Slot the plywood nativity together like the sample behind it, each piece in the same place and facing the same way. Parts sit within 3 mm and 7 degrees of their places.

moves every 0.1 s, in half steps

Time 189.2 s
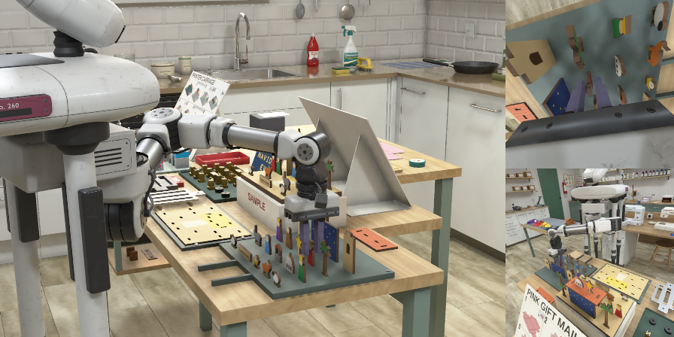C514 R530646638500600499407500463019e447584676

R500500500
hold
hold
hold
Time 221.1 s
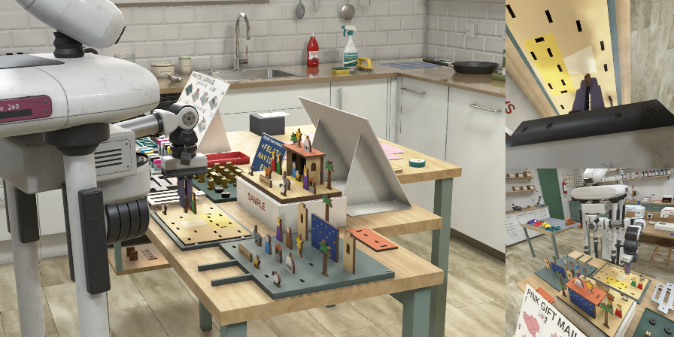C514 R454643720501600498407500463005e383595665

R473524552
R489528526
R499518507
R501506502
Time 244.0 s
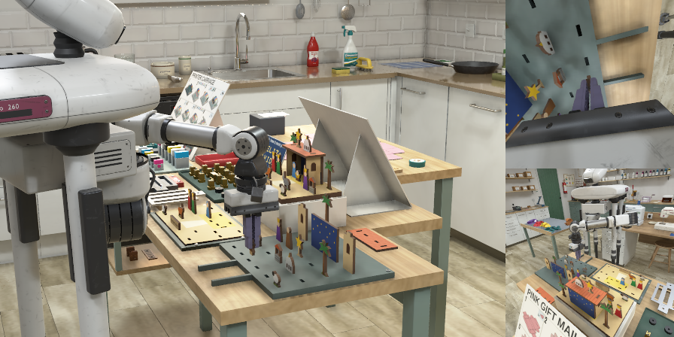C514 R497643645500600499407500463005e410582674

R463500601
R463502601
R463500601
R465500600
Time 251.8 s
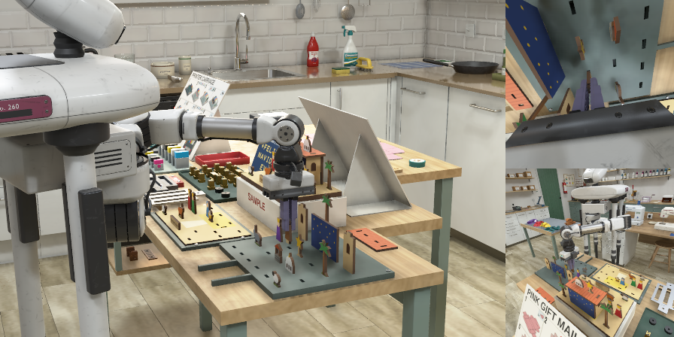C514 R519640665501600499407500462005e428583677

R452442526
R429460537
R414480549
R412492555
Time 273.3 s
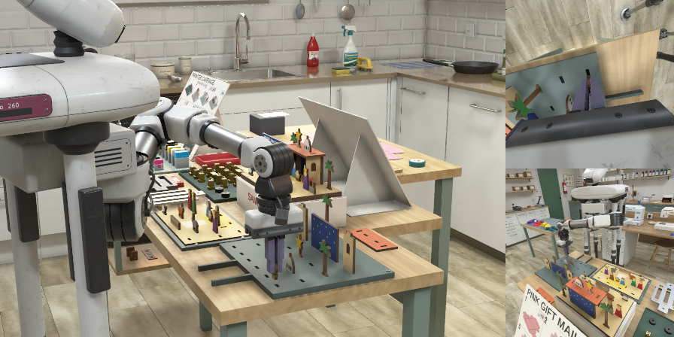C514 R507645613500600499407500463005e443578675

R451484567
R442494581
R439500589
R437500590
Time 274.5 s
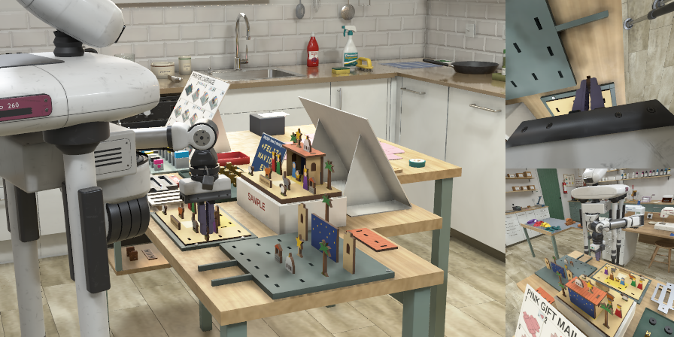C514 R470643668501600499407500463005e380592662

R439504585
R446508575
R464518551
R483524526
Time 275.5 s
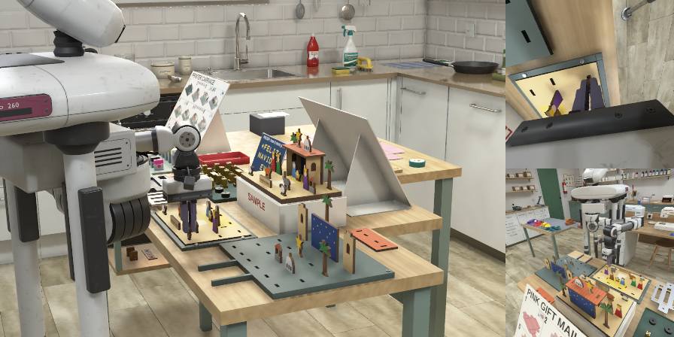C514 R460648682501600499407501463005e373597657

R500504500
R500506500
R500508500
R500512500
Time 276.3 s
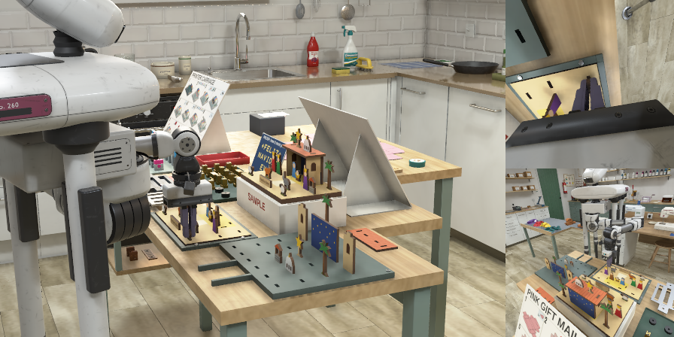C514 R460651683501600499407501463005e372598657

hold
R500506500
R500502500498500501514
hold
hold
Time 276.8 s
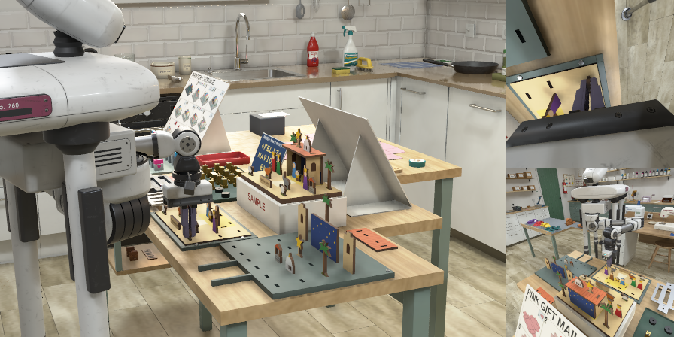C514 R460651683501600499407500463012e373598657

hold
hold
hold
R500496500
R500482500
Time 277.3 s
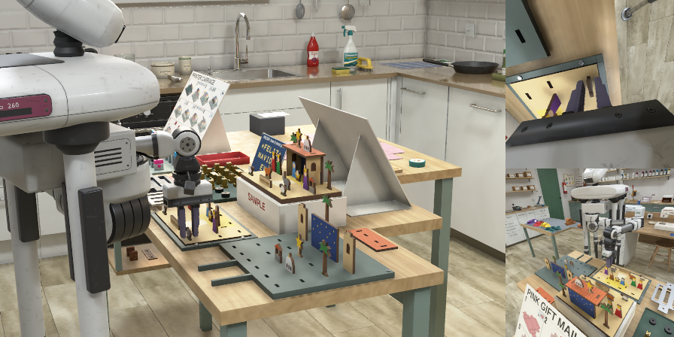C514 R460650682501600498407500463019e373598657

R500464500
R504448499
R510444494
R532458477
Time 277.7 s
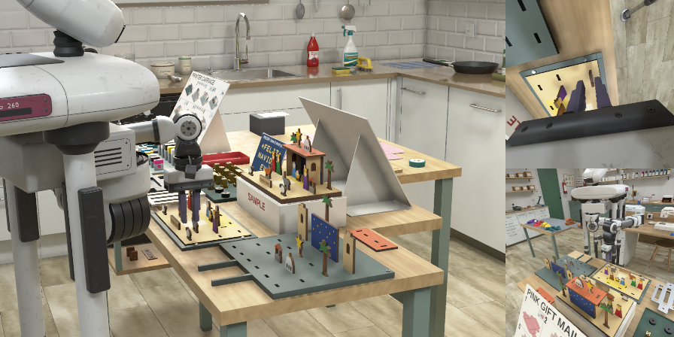C514 R461640681501600499407500463019e374593657

R555476461
R574490447
R582494441
R585496438
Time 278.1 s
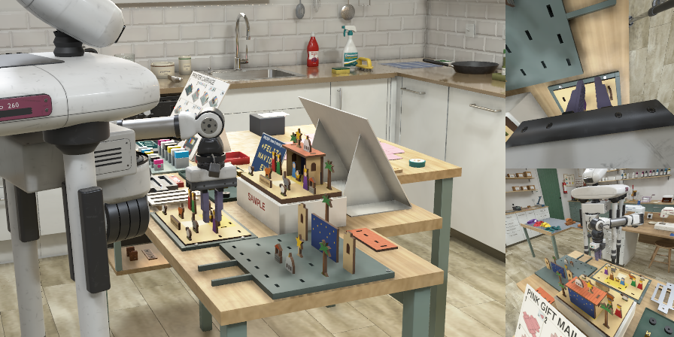C514 R477637670500600499407500463019e384589664

R587498437
R587498437
R585498438500500500500
R585498438
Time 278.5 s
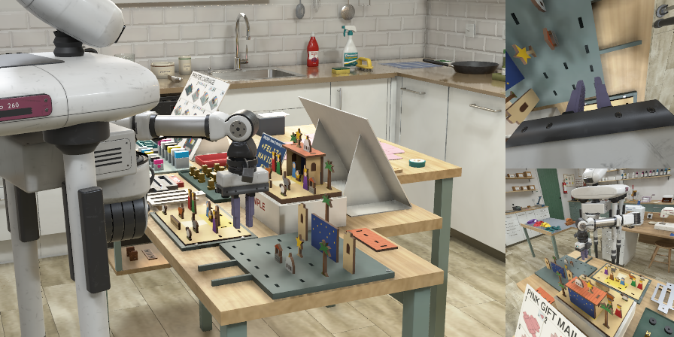C514 R495637657500600499407499463019e403584672

R585498438
R580502442
R570506448
R547516466
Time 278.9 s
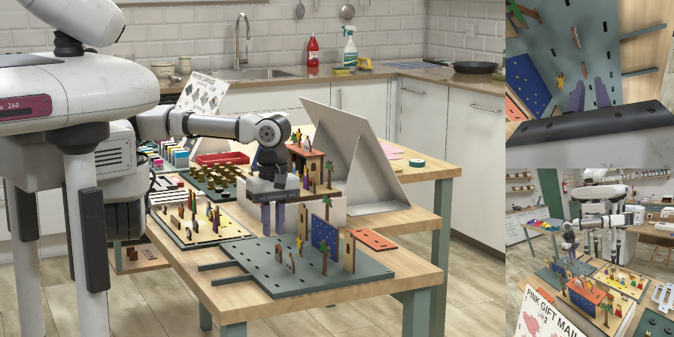C514 R510638645499600499407499463019e424581676

R524524484
R509518494
hold
hold
hold
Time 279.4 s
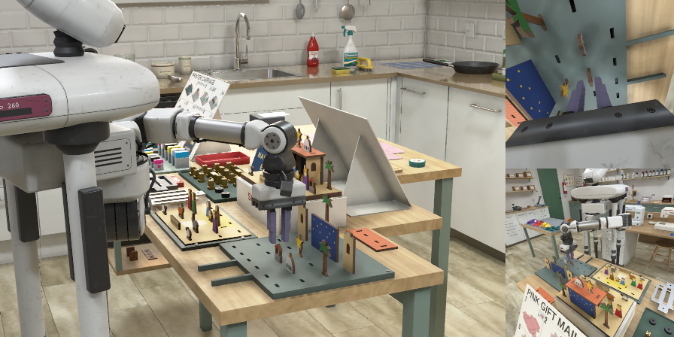C514 R512641643500600499407499463019e428582677

R498520501
R500538500
R500546500
R500542500
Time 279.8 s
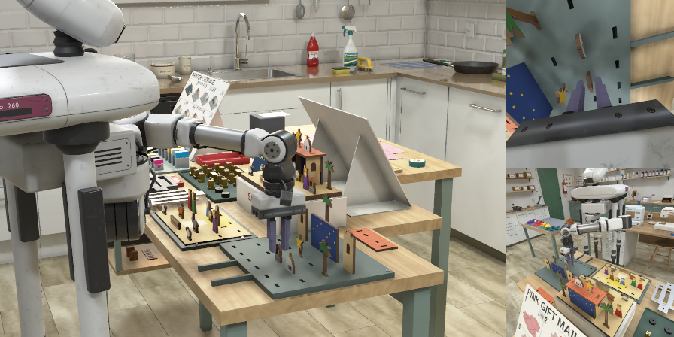C514 R512647643500600498407499463019e428585678

R498526501
hold
hold
R500500500500500500481
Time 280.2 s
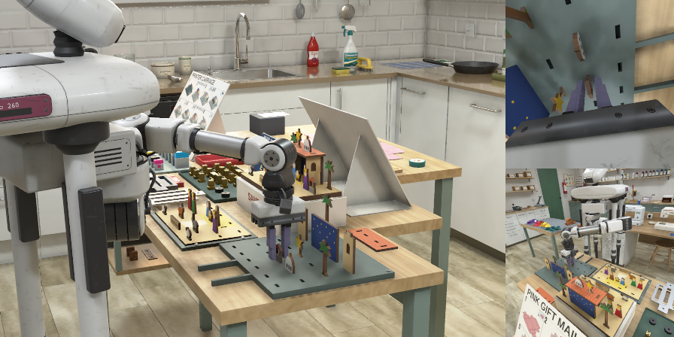C514 R512650644500600499407499463019e428586678

hold
hold
hold
hold
hold
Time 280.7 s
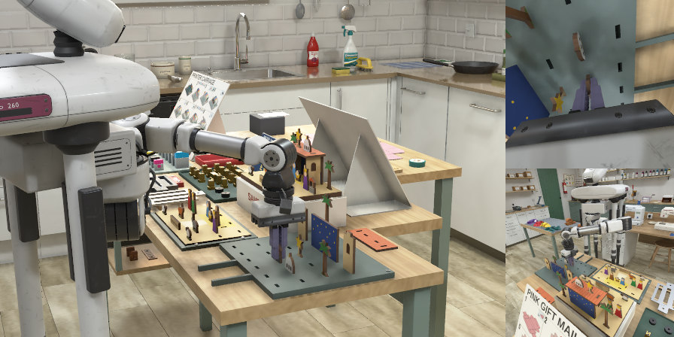C514 R512650644500600499407499463005e428586678

R500496500
R500482500
R497468503
R481466523
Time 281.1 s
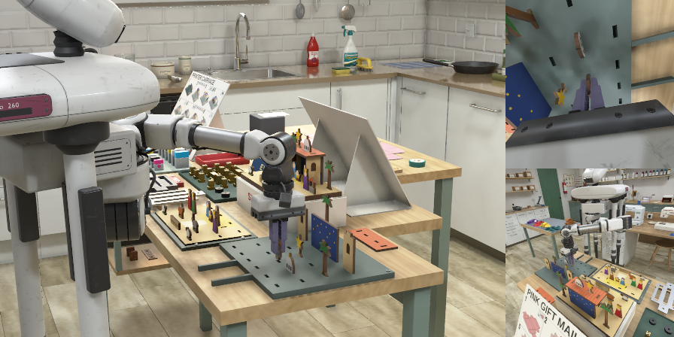C514 R511646644500600499407499463005e427585678

R465472546
R448484568
R435494580
R431500586
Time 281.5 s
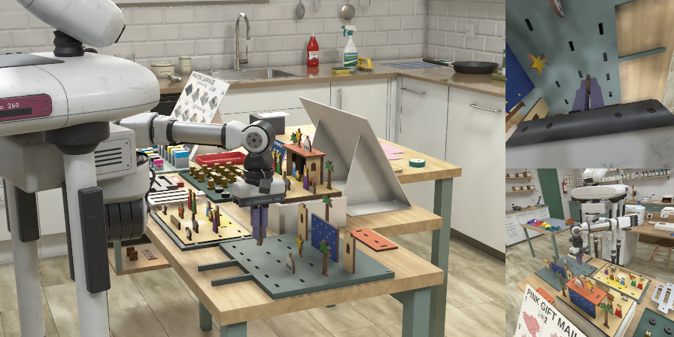C514 R500643659500600498407500463005e413585676

R432500588
R432500588
R431500586
R434504582
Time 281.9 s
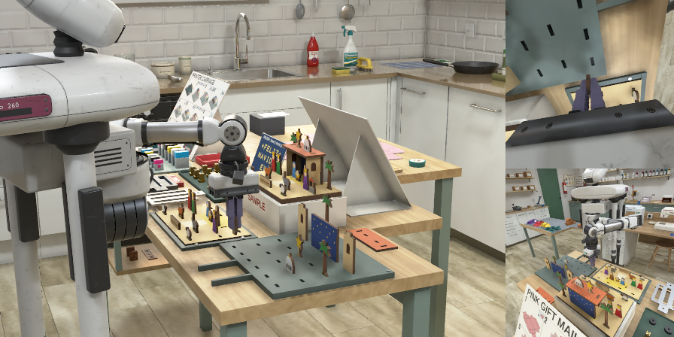C514 R486643677500600498407500463005e397588671

R441508573
R460518551
R478526526
R493520509
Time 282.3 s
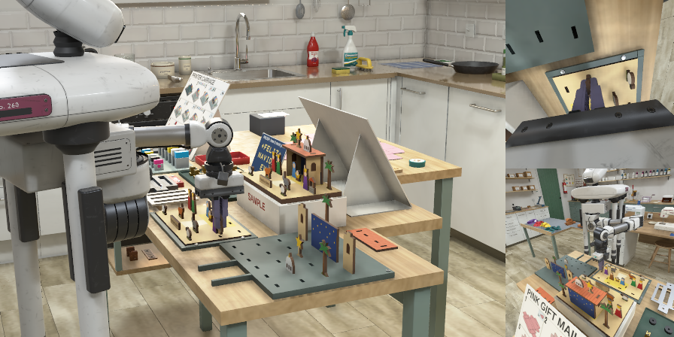C514 R478647687500600498407500463005e390591668

hold
hold
hold
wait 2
R500504500
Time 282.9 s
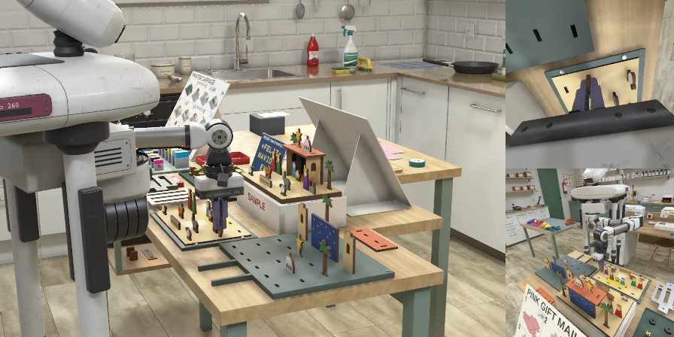C514 R478647687500600499407500463005e390592668

R500506500
R500510500
R500512500
R500514500
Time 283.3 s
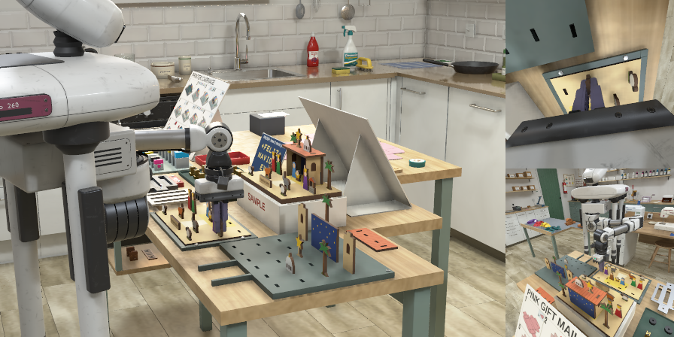C514 R478649687500600499407500463005e390592668

R500514500
R500514500
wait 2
R500506500500500500500
R500502500500500500514
hold
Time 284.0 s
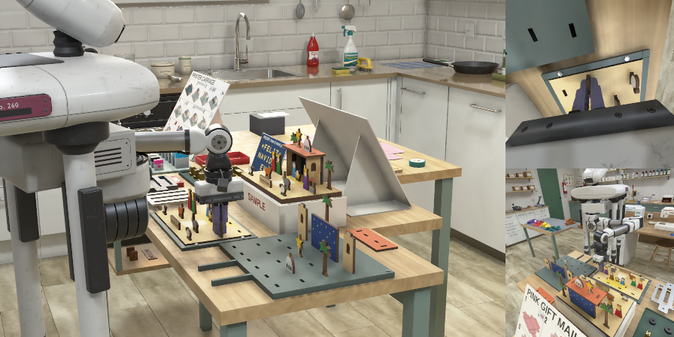C514 R478650687501600499407500463005e389593668

hold
hold
R500500500
hold
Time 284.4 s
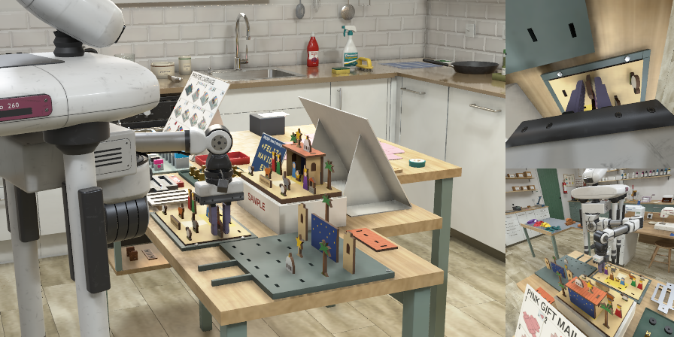C514 R478651687501600499407500463019e389593668

R500496500
R500482500
R500464500
R500446500
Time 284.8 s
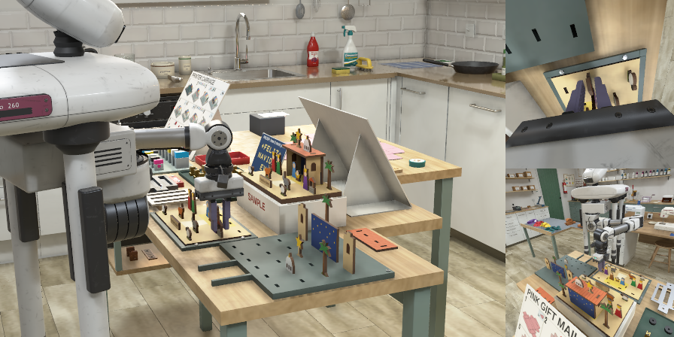C514 R478647687500600499407500463019e389591668

R506436500
R529442497
R558456494
R582468491
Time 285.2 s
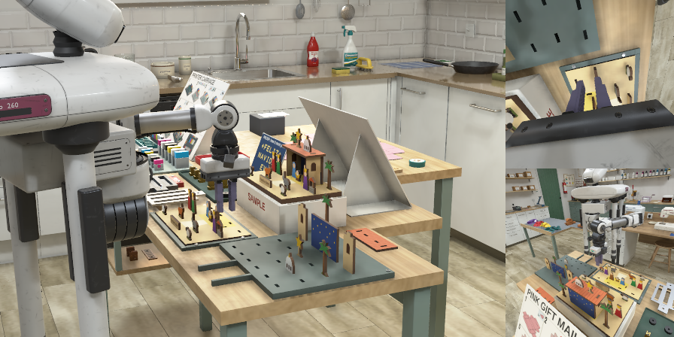C514 R484635686501600499407500463019e395585669

R597476489
R601478490
R601478490
R603478489
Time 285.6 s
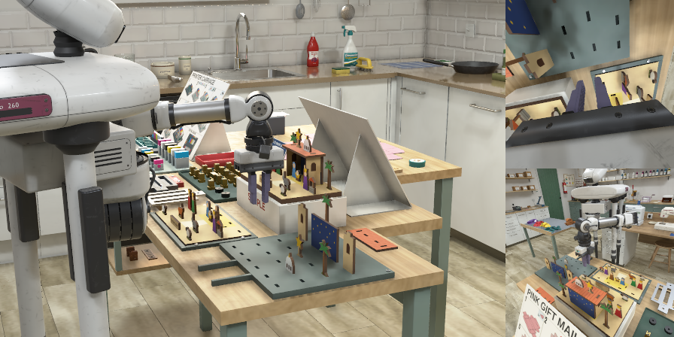C514 R505630684500600498407499463019e415581675

R601480490
R595484490
R582492491
R555506493502500499500
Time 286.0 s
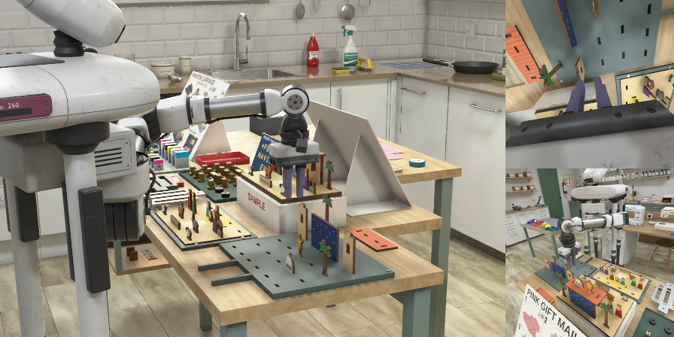C514 R525627681500600498407499463019e435579676

R527518498
R509516501
hold
hold
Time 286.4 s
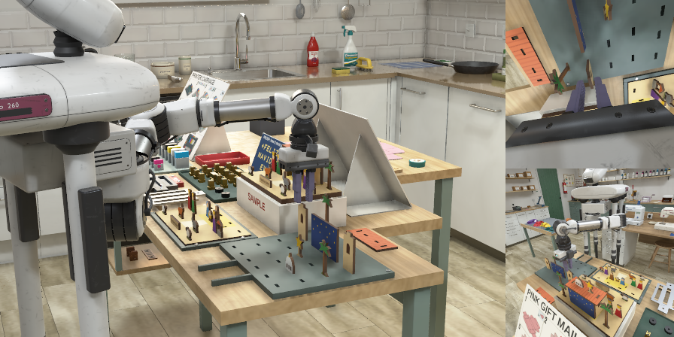C514 R529629681500600499407499463019e439580677

hold
R500518500
R500536500
R500544500
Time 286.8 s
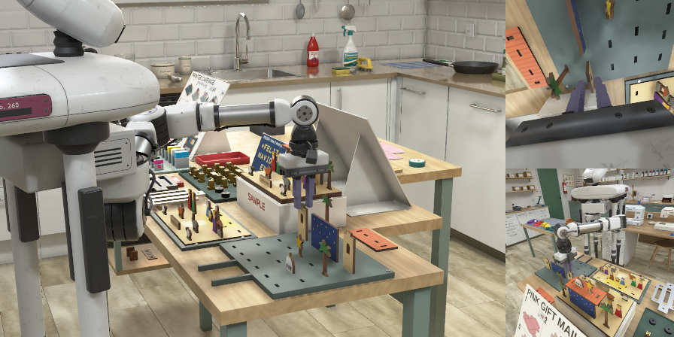C514 R529634681500600499407500463019e438582677

R498538501500500500481
R499522498
R500508500
hold
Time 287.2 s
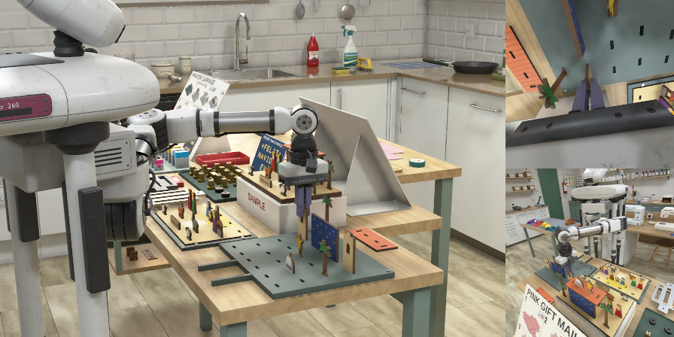C514 R529638681500600499407500463005e438585678

R500500500
hold
R500498500
R500482500
R494464500
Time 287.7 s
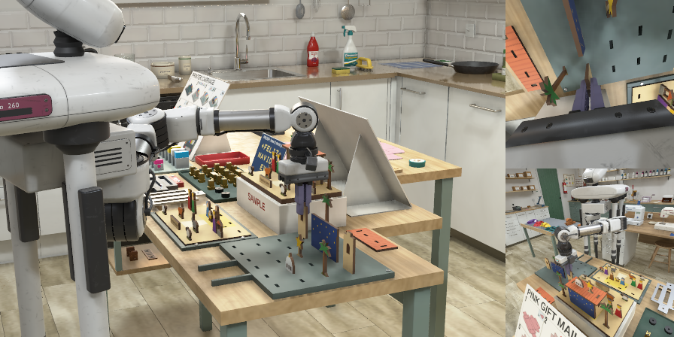C514 R529636681500600499407500463005e438584678

R473454507500498500500
R448452514500492500500
R422460527498476501500
R412472537498462501500
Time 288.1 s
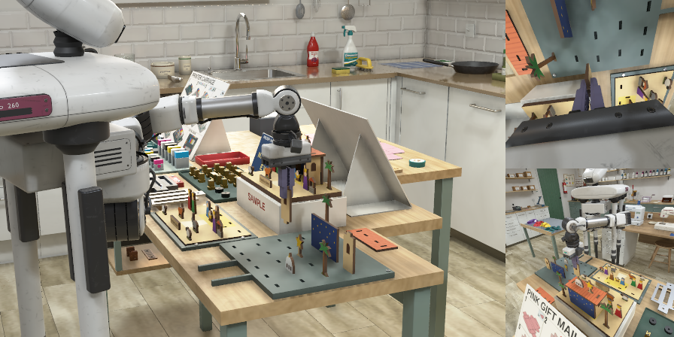C514 R516627685500600499412500452005e429579676

R409482547500446500500
R416484553500434500500
R423484556500426500500
R431486558500424500500
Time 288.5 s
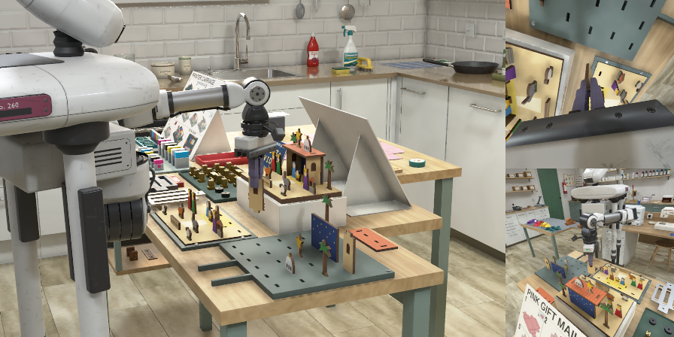C514 R499623696501600499445499416005e413576673

R436488560501424502500
R438486561501426502500
R437486564500426500500
R438486570502426499500
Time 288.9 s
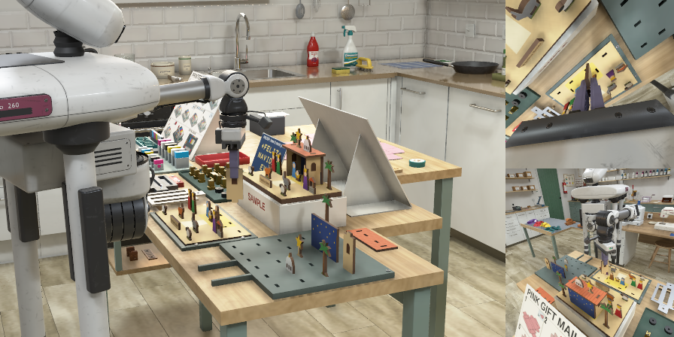C514 R486621710501600499497499400005e406573670

R436488577502432499500
R435496580501440502500
R439510578501458502500
R447528571501474502500
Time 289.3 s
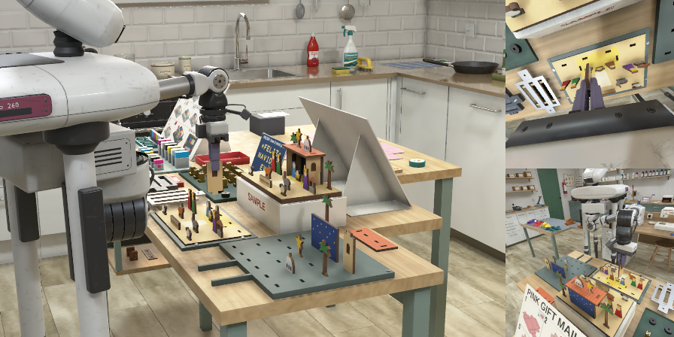C514 R473621726501600499535499406005e404572669

R465552548502488499500
R483566526
R495560509
R499544503
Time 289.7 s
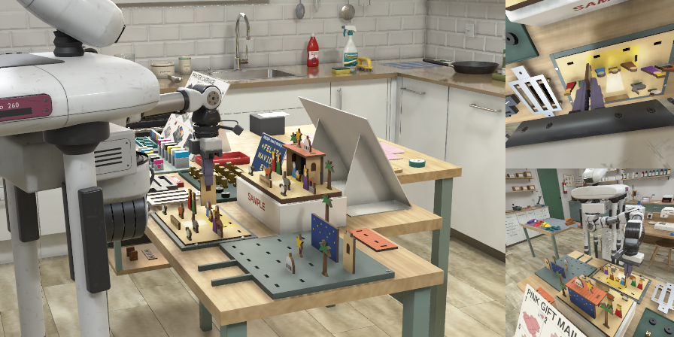C514 R470633732501600500538499407005e402579671

R500522500
R500508500
hold
hold
R499502498
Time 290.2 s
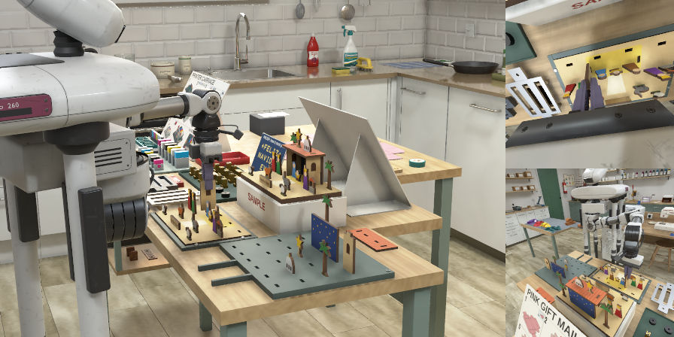C514 R470635732501600500538499407005e402580671

R499506498
R500508500
R500510500
R500512500
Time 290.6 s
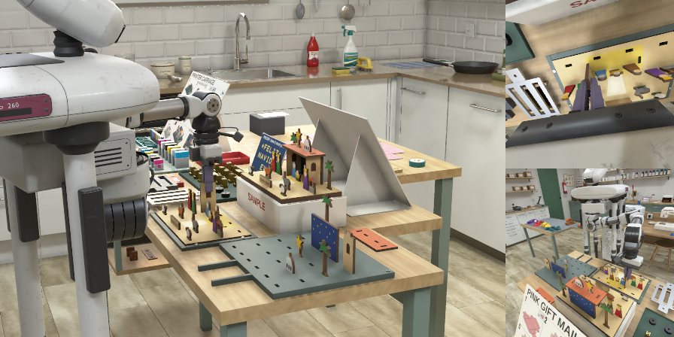C514 R470637731501600500538499407005e402581671

R500514500498500501500
R501516502
R501516502
hold
hold
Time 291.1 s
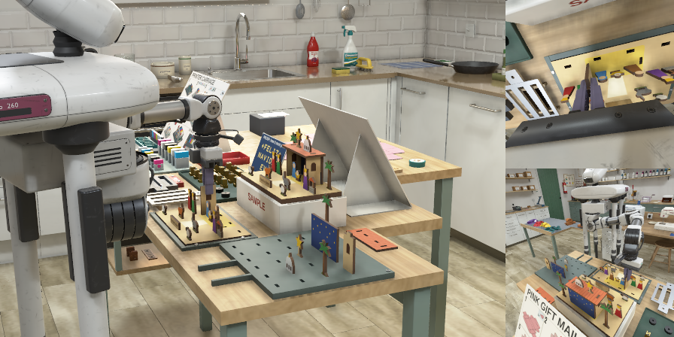C514 R470638732501600499538499407005e402582671

R500506500
R500502500498500501515
hold
hold
hold
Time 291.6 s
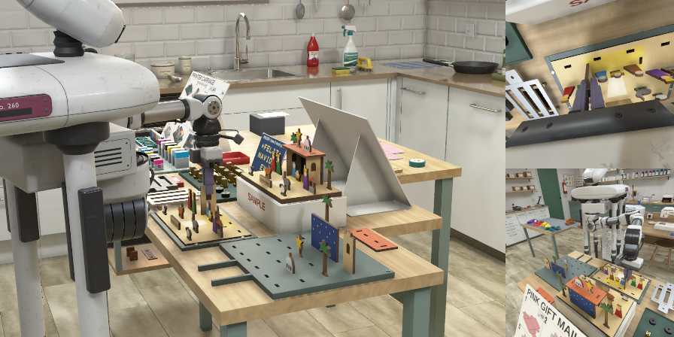C514 R470638732501600498538498407012e402582671

hold
hold
R500496500
R500478500
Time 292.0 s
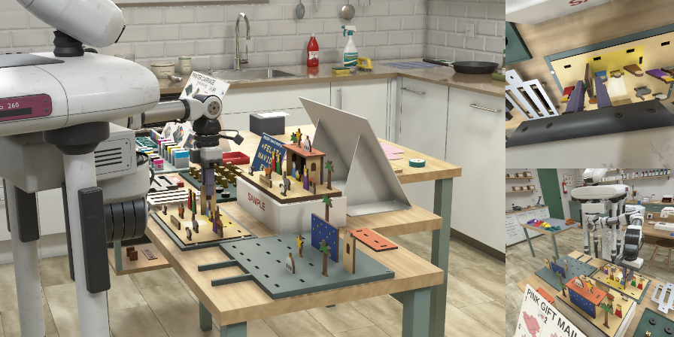C514 R470638732501600498538498407020e402582672

R500458500
R502434499
R506424493
R521436472
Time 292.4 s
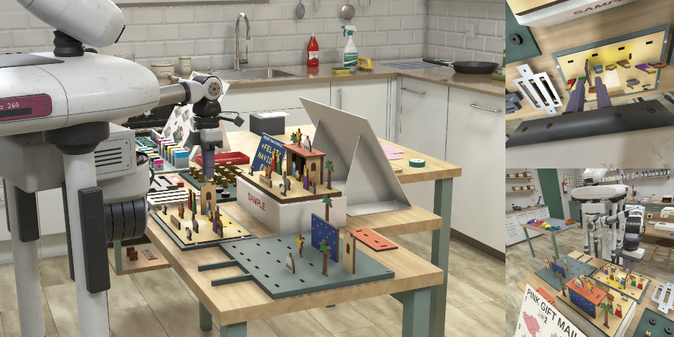C514 R471624730501600498538498407020e404576670

R540458449500504500500
R557482428500512500500
R567496415500518500500
R572504411500526500500
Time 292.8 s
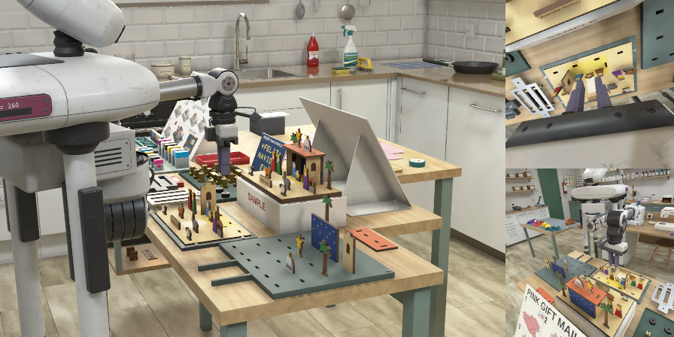C514 R483621715500600499528499404020e405572669

R572506411500536500500
R571506409498544501500e524522516
R571504409497548499500e530530520
R572506411499554498500
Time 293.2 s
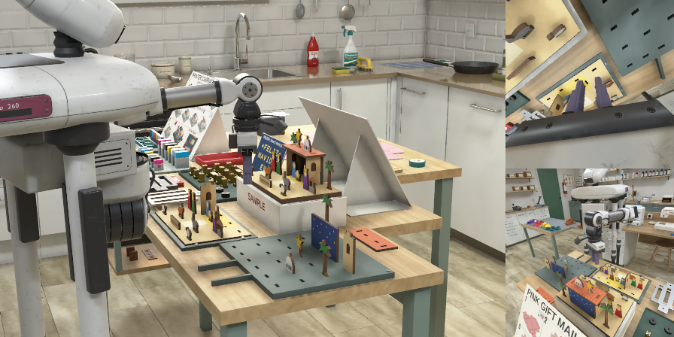C514 R498622696500600498496498400020e410574671

R572504411499558498500
R569504410498560501500
R569504410498560501500
R572504411499560498500
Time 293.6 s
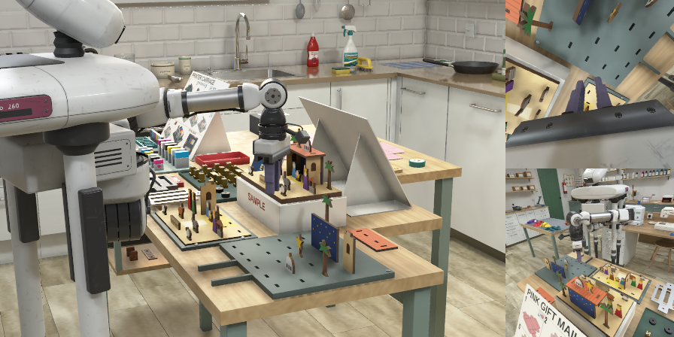C514 R512623676500600498454498411020e421576674

R572504411499560498500
R570504412500558500500
R569504410500554500500
R571504409499548498500
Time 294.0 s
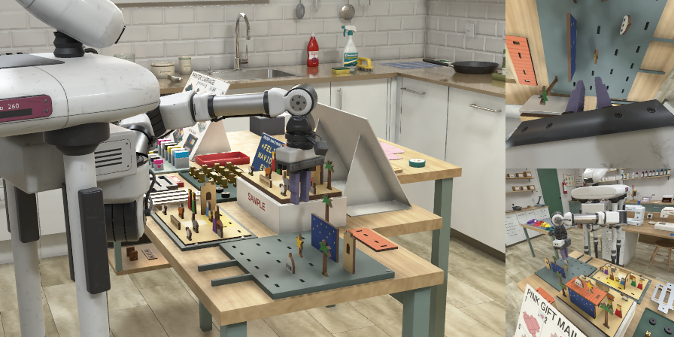C514 R527623657499600499422499438020e436577675

R571504409499544498500
R570504412500538500500
R570506412500530500500
R567508415499520498500
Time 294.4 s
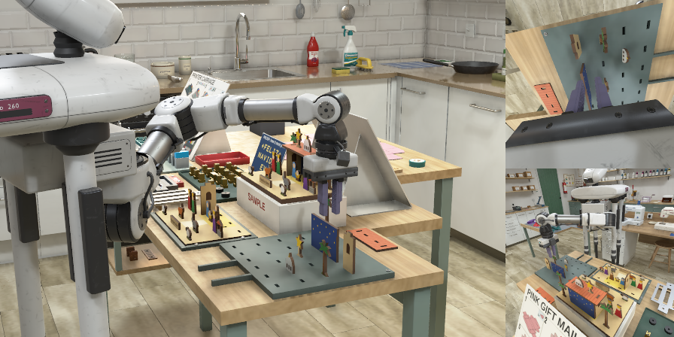C514 R541625638499600499408499460020e456577672

R561512422499510498500
R543520446
R523526471500502500500
R507520491
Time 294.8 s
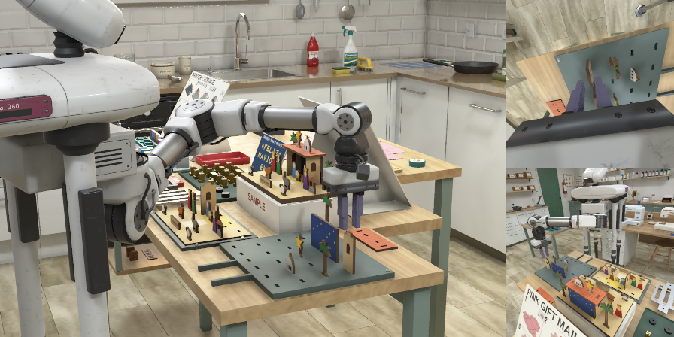C514 R549629628499600499407499463020e468578668

hold
hold
hold
R500518500
R500536500
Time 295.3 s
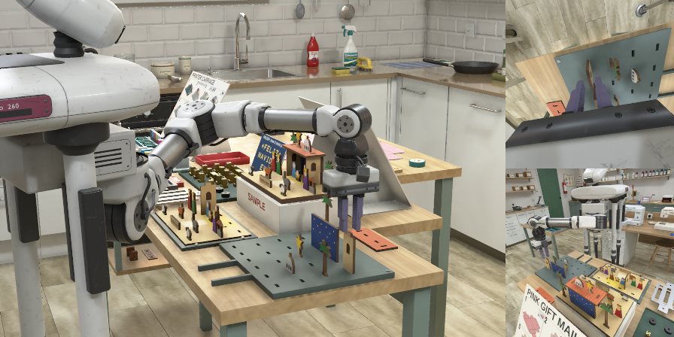C514 R549630628500600499407499463020e468579669

R500544500
R500538500499500498480
R500522500
R500508500500500500500
